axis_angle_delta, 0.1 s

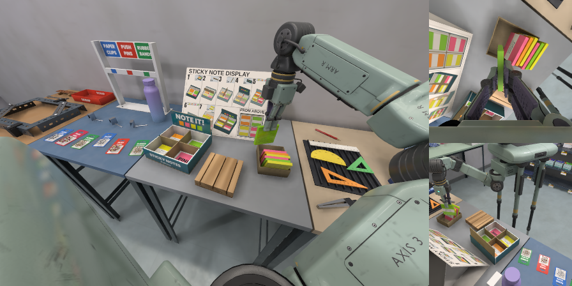R 687 145 166, -3 0 -100, -66 -75 2, 10. Base. Camera 225 49 443, 62 45 -64, 58 -81 0

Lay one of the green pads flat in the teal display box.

position: -2.0 4.4 -0.3; rotation: 0.03 0.09 1.00 23.7; gripper: 0.7
base: 0.0 0.0 0.0
